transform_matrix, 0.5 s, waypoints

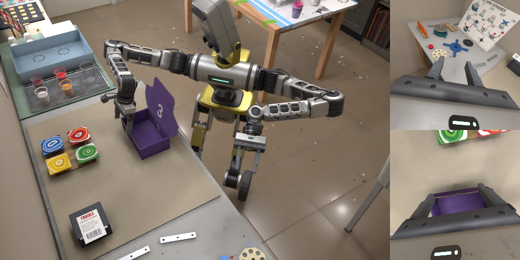R 393 -355 156, 19 -16 -97, -63 -78 0, 104. L 528 206 236, 91 7 -41, 8 -100 0, 50. Base. Camera 1274 259 1196, -66 -21 -72, -31 95 0
right matrix: 0.751 -0.630 0.195 0.393 -0.611 -0.776 -0.155 -0.355 0.249 -0.003 -0.968 0.156; gripper: 0.104
left matrix: 0.412 0.081 0.908 0.528 0.032 -0.997 0.074 0.206 0.911 -0.001 -0.413 0.236; gripper: 0.050
base: 0.000 0.000 0.000

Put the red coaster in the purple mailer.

right matrix: 0.693 -0.671 0.264 0.429 -0.628 -0.741 -0.238 -0.538 0.355 -0.001 -0.935 0.135
left matrix: 0.412 0.081 0.908 0.528 0.032 -0.997 0.075 0.205 0.911 -0.002 -0.413 0.236
